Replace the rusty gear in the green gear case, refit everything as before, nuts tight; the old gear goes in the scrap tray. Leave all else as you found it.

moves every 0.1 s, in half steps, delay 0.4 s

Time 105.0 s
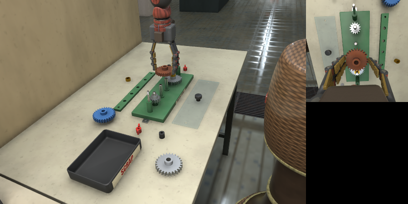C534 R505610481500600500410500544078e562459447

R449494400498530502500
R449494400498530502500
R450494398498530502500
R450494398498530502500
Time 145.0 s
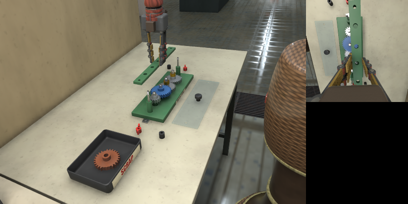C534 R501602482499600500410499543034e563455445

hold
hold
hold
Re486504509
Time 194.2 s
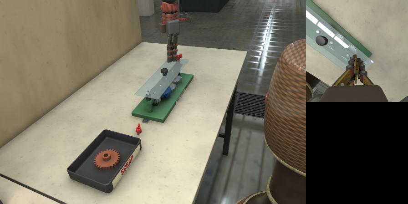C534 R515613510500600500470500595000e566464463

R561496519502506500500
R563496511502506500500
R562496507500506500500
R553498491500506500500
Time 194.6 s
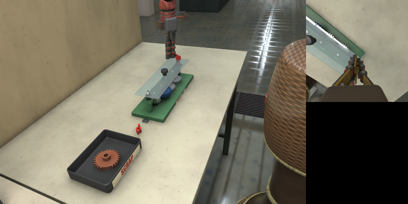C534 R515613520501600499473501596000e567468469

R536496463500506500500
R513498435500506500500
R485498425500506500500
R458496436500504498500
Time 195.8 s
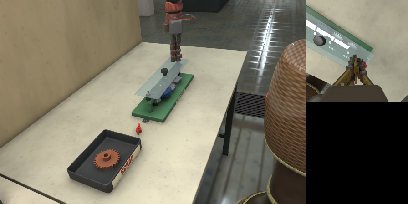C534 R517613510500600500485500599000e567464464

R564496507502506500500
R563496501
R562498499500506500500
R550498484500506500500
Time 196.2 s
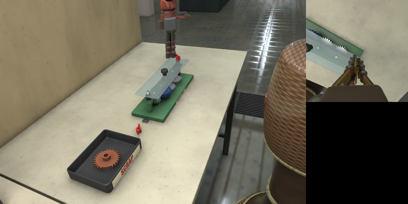C534 R515613522500600499490501599000e567468469

R532498456500506500500
R504498433500506498500
R472496429500506498500
R446496444500506498500
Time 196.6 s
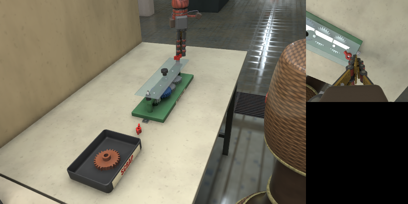C534 R528613523500600500494500600000e574464470

R433496470500506500500
R430496502498506502500
R439498530498506502500
R456496554500506502500
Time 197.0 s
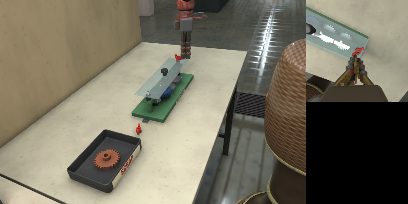C534 R530613513500600500498500600000e574460465

R484496568
R514496562500506502500
R541496539500506502500
R559496512502506500500
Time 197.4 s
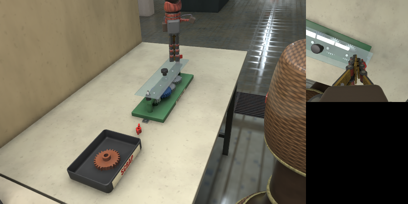C534 R517613511501600500503500600000e567464464

R564496497502506500500
R563496491500506500500
R560498488500506500500
R546498475500506498500
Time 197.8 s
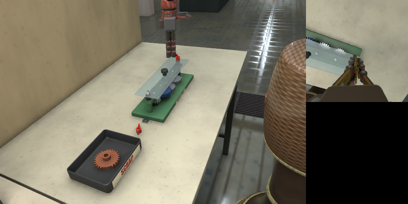C534 R517613523500600499507501600000e568468470

R523498450500506498500
R493498435
R461496435500506500500
R438496454500506500500
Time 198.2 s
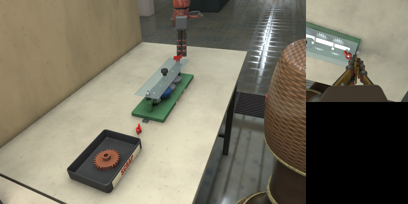C534 R529613522499600500511500599000e574463470

R428496483500506500500
R432496514500506500500
R445498540498506500500
R467496561500506502500
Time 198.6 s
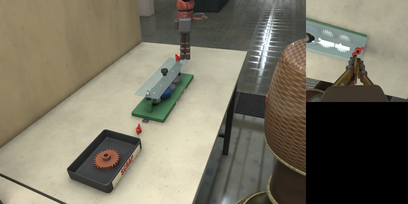C534 R530613512500600500515500599000e574460465

R497496571500506502500
R527496559500506502500
R546494532500506502500
R559498502502506500500
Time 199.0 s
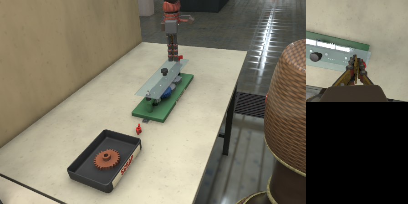C534 R516613512501600500519500598000e567465465

R562496486502506500500
R559496480
R555496479500506500500
R541498468
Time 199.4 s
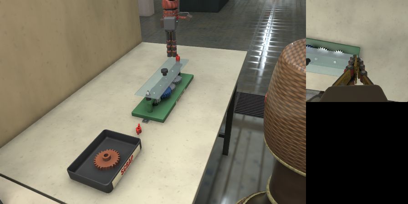C534 R518613524500600499523501597000e569468470

R515498448
R484498438
R453496443500500498500
R443496461
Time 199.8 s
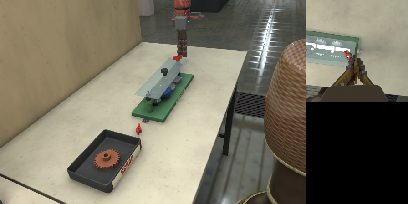C534 R530613521499600500527500596000e575463469

R450498485
R458494506
R472496508
R472498508
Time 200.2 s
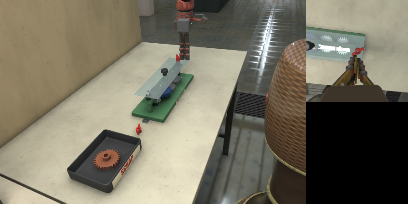C534 R529613511500600500528500596000e573460464

R472498508
hold
hold
hold
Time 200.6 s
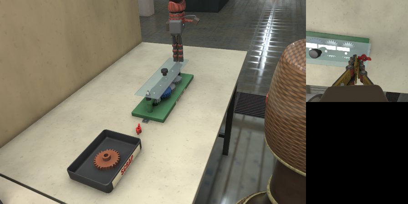C534 R523613509502600499529500596000e569462463

R476496505501498506540
R487494493501498506540
R496486481503498507540
R498468479503498505540
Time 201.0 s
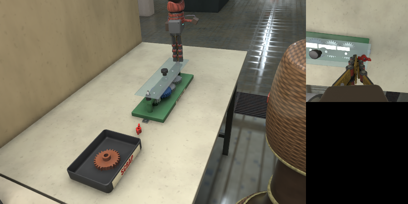C534 R523613509503600499529500596000e568464464

R497448485501496504540
R497438487502496502540
R493438482502496502539
R483456456500486500500
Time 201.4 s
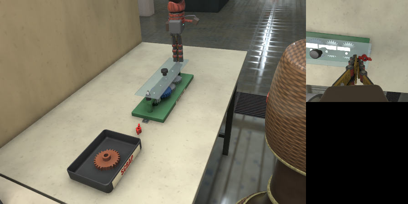C534 R523613508502600499530500596000e569462463

R469472434498474500500
R461484420498464500500
R461488422500460500500
R465492423500460502500
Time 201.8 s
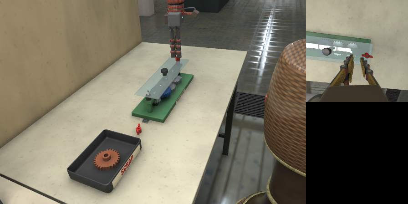C534 R521603504500600501528499596028e573455457

R467494426498460502500
R466496428498458500500
R464496427500458500500
R464498427500460500500
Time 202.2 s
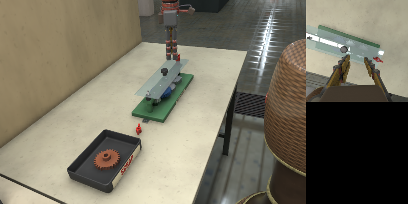C534 R514599490501600501506499600050e571451449

R464496427498460502500
R466496428498460502500
R466496428498460502500
R466498428500460500500
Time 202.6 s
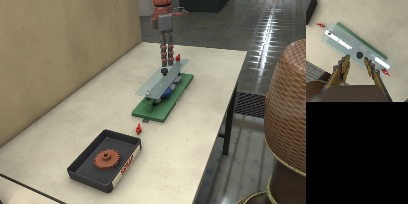C534 R506599475501600501477500597050e567451441

R464496427500458500500
R465498425500458502500
R467498426498460502500
R468504428498460500500
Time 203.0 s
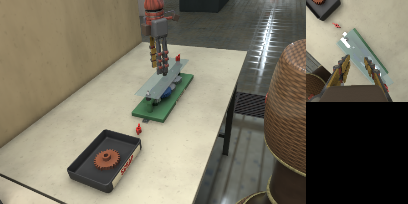C534 R498599460500600500450500587050e563451433

R466508429498460500500
R465518431500460502500
R469528434500460502500
R474540439500460502500
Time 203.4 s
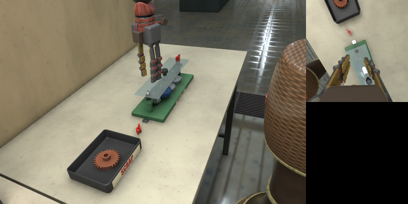C534 R490599445500600501427500569050e559452426

R476552448498458502500
R482562459498458502500
R488570469500460500500
R494578480500468502500
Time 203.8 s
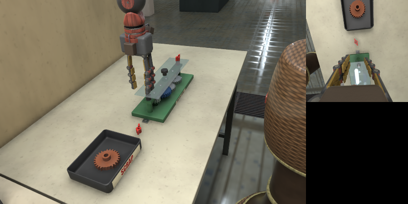C534 R483603431500600501411500545050e553456419

R499580487500476502500
R501562494500486502500
R502538498
R502518500
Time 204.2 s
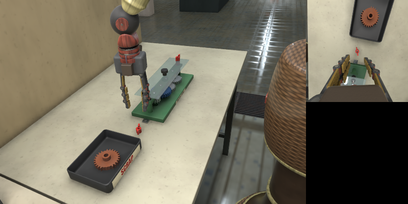C534 R478616422501600500402501517050e545465415

R504510501
hold
hold
hold
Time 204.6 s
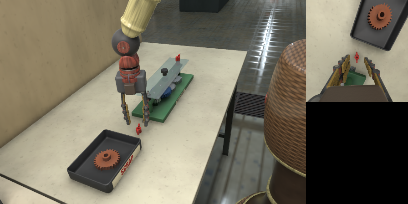C534 R477629420501600500400501506050e540475414

hold
R504496501
R505496503
hold
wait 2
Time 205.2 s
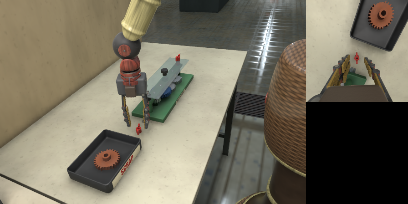C534 R478631420500600500400500506050e539476414

R504510503500500500460
R504522503
R504528503
R502522500
R502514500
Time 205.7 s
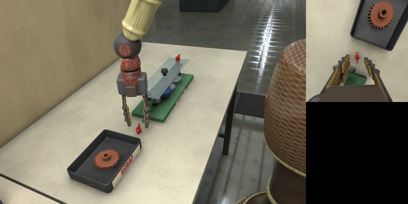C534 R478631420500600500400500506050e539476415

hold
R502500500
hold
hold
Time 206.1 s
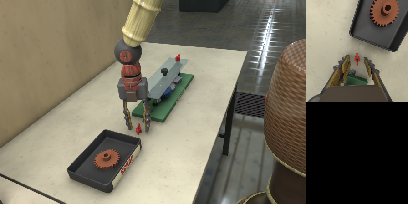C534 R478636421500600500400500506046e537480415

hold
hold
hold
hold
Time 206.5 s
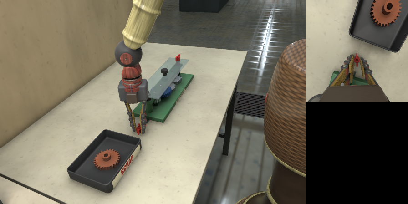C534 R478637421500600500400500506019e537481415

R504494501
R504478501
R502454500
R502422502
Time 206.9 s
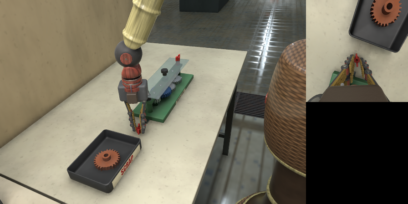C534 R478638421500600500400500506018e537481415

R503400505500502500500
R508390510
R510388519498504498500
R515394534
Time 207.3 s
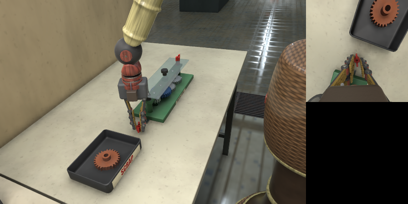C534 R478634421500600500400500506018e538478415

R522408550
R532440570500502500500
R540472582
R538502582500502498500
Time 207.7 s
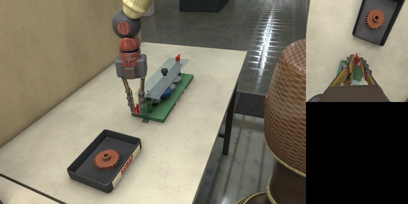C534 R479614423500600500400500507018e547463415

R531520566502502498500
R519528539
R509524514
R504514501
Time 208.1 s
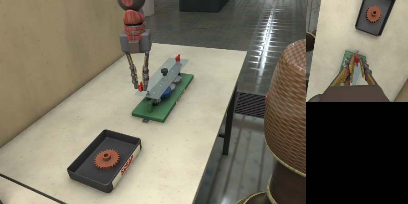C534 R484601435500600499400500509018e555454422

R502508498
hold
hold
hold
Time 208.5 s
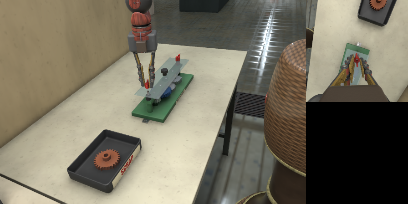C534 R488606445501600500400501510018e555457426

R504496501
R504496501500502500500
R504500501500506500500
R504504503500510502500
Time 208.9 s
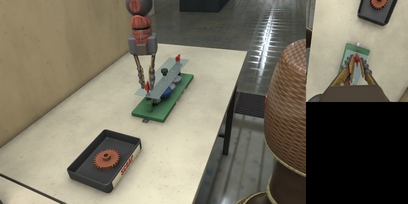C534 R488607445500600500400500510018e554458427

R504510503500508502500
R504512501
R504514501500502500500
R504514499500508500500
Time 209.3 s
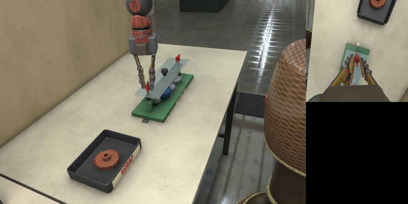C534 R488608445500600500401500512018e554458427

R504516499498544500500
R504516499498582500500
R504514499498606500500
R504510499500612500500
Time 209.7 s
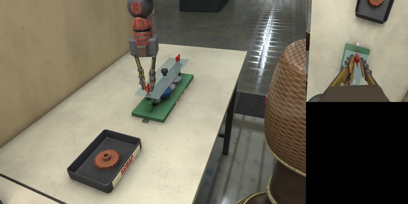C534 R488609445500600500401500516018e553459427

R504508501500612498500
R506500501500604500500
R505500503500570502500
hold
